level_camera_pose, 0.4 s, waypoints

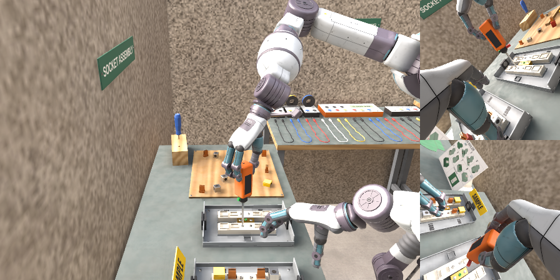R 92 513 907, -5 100 2, -77 -3 -63, 36, tips 26 29 153, 33 86 154, 9 85 154. L 202 621 708, -31 95 6, 80 30 -52, 119, tips 22 14 152, 30 -130 154, 6 -130 154. Base. Camera 1592, -1 41 91, 100 1 0
R523628477495600502423497437036t500500500i500500500m500500500 L551655427469595506580530448119t500500500i500500500m500500500 B500500500

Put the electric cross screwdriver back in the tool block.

R524617480495600503415497448021t497519495i499490498m499492497
